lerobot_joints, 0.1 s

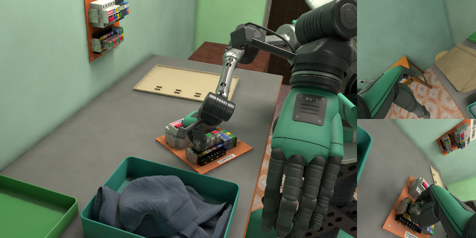R joints 111 -19 -107 54 86 -115 121, 491 80 61, -25 -19 -95, 52 -85 3, 13, tips 13 27 124, 15 64 126, 7 45 63, -11 43 56, -22 42 51. L joints 130 78 -80 86 55 -111 55, 471 577 326, -1 1 -100, -42 -91 -1, 96, tips 15 12 123, 21 -106 124, 4 -106 125, -13 -107 122, -28 -104 102. Torso joints 168. Base. Camera 641 903 628, -9 -86 -50, -100 8 4
{"right_j1.pos": 110.6, "right_j2.pos": -19.4, "right_j3.pos": -107.3, "right_j4.pos": 54.2, "right_j5.pos": 86.3, "right_j6.pos": -115.3, "right_j7.pos": 120.6, "right_grip.pos": 13, "right_thumb_x.pos": 13.3, "right_thumb_y.pos": 26.9, "right_thumb_z.pos": 124.3, "right_index_x.pos": 15.3, "right_index_y.pos": 64.0, "right_index_z.pos": 126.0, "right_middle_x.pos": 6.8, "right_middle_y.pos": 45.1, "right_middle_z.pos": 62.5, "right_ring_x.pos": -10.5, "right_ring_y.pos": 42.8, "right_ring_z.pos": 55.9, "right_little_x.pos": -22.0, "right_little_y.pos": 42.1, "right_little_z.pos": 51.2, "left_j1.pos": 130.0, "left_j2.pos": 77.9, "left_j3.pos": -80.1, "left_j4.pos": 85.6, "left_j5.pos": 54.8, "left_j6.pos": -110.6, "left_j7.pos": 55.0, "left_grip.pos": 100, "left_thumb_x.pos": 15.1, "left_thumb_y.pos": 12.0, "left_thumb_z.pos": 123.1, "left_index_x.pos": 21.1, "left_index_y.pos": -105.7, "left_index_z.pos": 124.2, "left_middle_x.pos": 4.0, "left_middle_y.pos": -106.2, "left_middle_z.pos": 125.3, "left_ring_x.pos": -12.5, "left_ring_y.pos": -106.9, "left_ring_z.pos": 121.6, "left_little_x.pos": -28.1, "left_little_y.pos": -104.4, "left_little_z.pos": 102.2, "t1.pos": 168.0, "forward.pos": 0.0, "left.pos": 0.0, "turn_left.pos": 0.0}

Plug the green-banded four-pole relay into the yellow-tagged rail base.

{"right_j1.pos": 110.4, "right_j2.pos": -19.8, "right_j3.pos": -107.3, "right_j4.pos": 54.1, "right_j5.pos": 86.4, "right_j6.pos": -115.4, "right_j7.pos": 120.9, "right_grip.pos": 0, "right_thumb_x.pos": 14.3, "right_thumb_y.pos": 38.6, "right_thumb_z.pos": 121.5, "right_index_x.pos": 17.3, "right_index_y.pos": 52.1, "right_index_z.pos": 122.8, "right_middle_x.pos": 6.8, "right_middle_y.pos": 45.1, "right_middle_z.pos": 62.5, "right_ring_x.pos": -10.7, "right_ring_y.pos": 42.9, "right_ring_z.pos": 55.5, "right_little_x.pos": -21.5, "right_little_y.pos": 42.1, "right_little_z.pos": 51.3, "left_j1.pos": 130.1, "left_j2.pos": 77.9, "left_j3.pos": -80.0, "left_j4.pos": 85.6, "left_j5.pos": 54.8, "left_j6.pos": -110.6, "left_j7.pos": 55.0, "left_grip.pos": 100, "left_thumb_x.pos": 15.1, "left_thumb_y.pos": 12.0, "left_thumb_z.pos": 123.1, "left_index_x.pos": 21.1, "left_index_y.pos": -105.7, "left_index_z.pos": 124.2, "left_middle_x.pos": 4.0, "left_middle_y.pos": -106.2, "left_middle_z.pos": 125.3, "left_ring_x.pos": -12.5, "left_ring_y.pos": -106.9, "left_ring_z.pos": 121.6, "left_little_x.pos": -28.1, "left_little_y.pos": -104.4, "left_little_z.pos": 102.2, "t1.pos": 168.0, "forward.pos": 0.0, "left.pos": -0.1, "turn_left.pos": 0.0}
